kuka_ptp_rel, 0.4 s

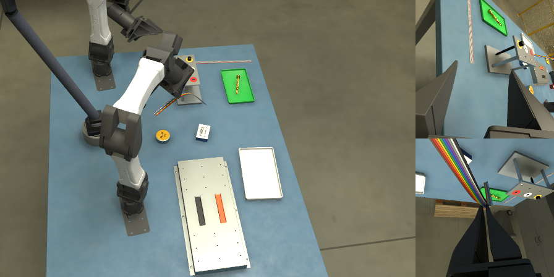R joints 55 -10 98 60 104 21, 257 -61 203, 49 28 -83, -50 87 0, 5. L joints -61 3 143 66 26 96, 292 364 103, 68 -64 -37, -34 -72 61, 75. Camera -22 -1095 1384, 22 57 -79, 96 -27 7

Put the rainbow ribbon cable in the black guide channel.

R: PTP_REL {A1 -13.16, A2 -7.56, A3 4.56, A4 0.99, A5 -14.41, A6 -22.68}
